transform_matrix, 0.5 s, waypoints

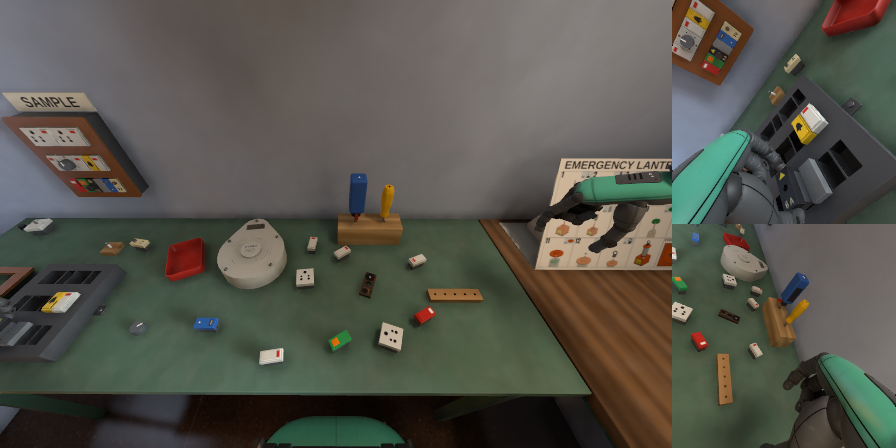R 412 -423 238, -2 -1 -100, 64 77 -2, 43, tips 15 7 125, 15 87 125, 6 44 74, -10 40 66, -22 39 59. L 311 694 71, 1 24 -97, -100 1 -1, 26, tips 15 -18 124, 16 -72 125, 6 -45 62, -10 -43 56, -22 -41 51. Base. Head 0 38. Camera 133 0 536, 72 0 -70, 0 -100 0
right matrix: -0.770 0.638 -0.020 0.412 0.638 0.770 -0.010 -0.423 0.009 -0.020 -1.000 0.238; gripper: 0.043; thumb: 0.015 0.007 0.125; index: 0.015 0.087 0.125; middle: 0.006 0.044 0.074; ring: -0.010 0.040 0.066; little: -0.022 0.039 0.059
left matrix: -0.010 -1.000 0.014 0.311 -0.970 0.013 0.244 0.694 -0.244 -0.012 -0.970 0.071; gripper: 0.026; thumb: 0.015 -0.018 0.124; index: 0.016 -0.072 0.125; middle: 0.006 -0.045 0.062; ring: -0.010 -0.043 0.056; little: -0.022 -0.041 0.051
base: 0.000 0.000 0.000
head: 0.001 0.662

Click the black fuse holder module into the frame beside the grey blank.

right gripper: 0.044; little: -0.021 0.039 0.059
left matrix: -0.010 -1.000 0.014 0.310 -0.970 0.013 0.244 0.694 -0.244 -0.011 -0.970 0.064; gripper: 0.010; thumb: 0.016 -0.040 0.119; index: 0.018 -0.050 0.119; middle: 0.006 -0.044 0.063; little: -0.021 -0.041 0.052
